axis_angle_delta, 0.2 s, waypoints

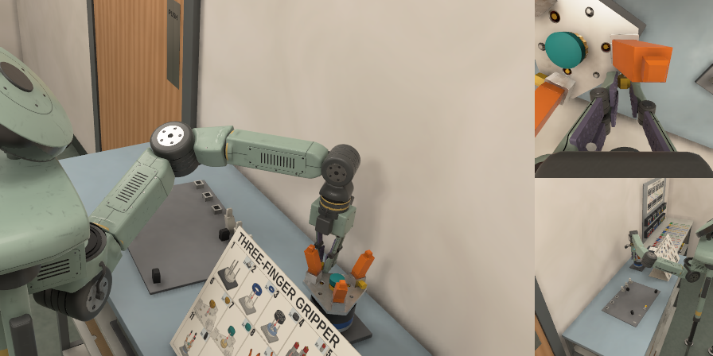R 755 -103 133, 0 0 -100, -43 90 0, 14. Base. Camera -15 -936 1014, 49 70 -52, 84 -53 9

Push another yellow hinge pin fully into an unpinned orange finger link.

position: -0.7 -0.3 0.1; rotation: -0.94 0.33 -0.02 0.5; gripper: 0.7
base: 0.0 0.0 0.0
